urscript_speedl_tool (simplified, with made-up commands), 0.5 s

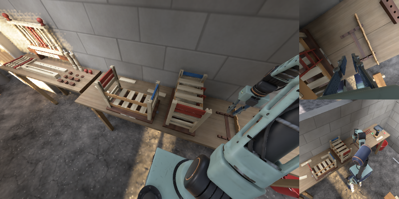R 522 544 321, 0 100 0, 84 1 -54, 23. Base. Camera 714, 0 80 61, 100 0 0

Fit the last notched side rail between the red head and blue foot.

speedl(in_tool([0.025, 0.190, 0.136, 0.01, -0.01, -0.39]), a=5)
rq_move(212)
set_base([0.000, 0.000, 0.000])
